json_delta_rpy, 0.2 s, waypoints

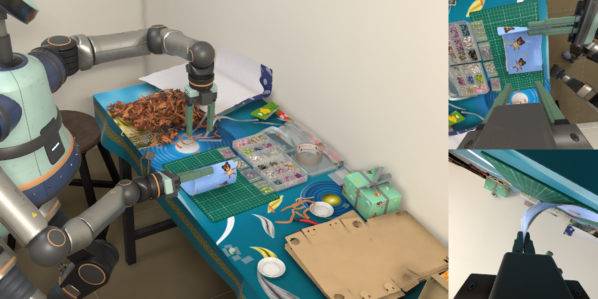R 509 131 846, 73 68 1, -64 69 -34, 2. L 452 240 900, -1 0 -100, -73 -68 1, 52. Camera 868 -1152 1808, -20 81 -56, 96 26 4

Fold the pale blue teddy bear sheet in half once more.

{"right": {"position": {"x": -11.1, "y": 11.6, "z": 3.1}, "rotation": {"roll": -11.0, "pitch": -9.6, "yaw": 0.9}, "grip": 0.00}, "left": {"rotation": {"roll": -0.2, "pitch": 0.0, "yaw": -0.1}}}
